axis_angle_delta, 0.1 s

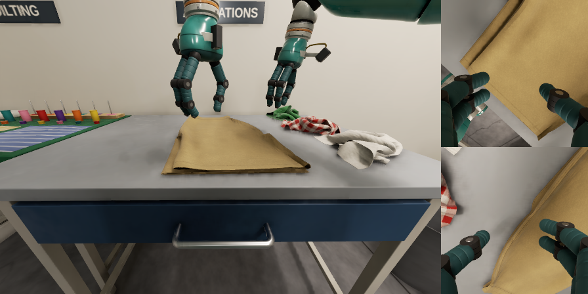R 635 -175 874, 6 11 -99, -75 66 3, 59, tips 0 -39 145, 12 37 146, -12 38 147. L 508 32 874, 0 1 -100, 74 -67 -1, 59, tips 0 39 146, 12 -38 146, -12 -38 147. Base. Head 0 23. Camera 185 0 918, 92 0 -39, 0 -100 0

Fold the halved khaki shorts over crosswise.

right position: 0.0 1.0 0.0; rotation: -0.19 0.00 0.98 7.7; gripper: 5.9; thumb: 0.0 0.0 0.0; index: 0.0 0.0 0.0; middle: 0.0 0.0 0.0
left position: 2.3 1.8 -0.1; rotation: 0.00 -0.01 1.00 8.0; gripper: 6.0; thumb: 0.0 0.0 0.0; index: 0.0 0.0 0.0; middle: 0.0 0.0 0.0
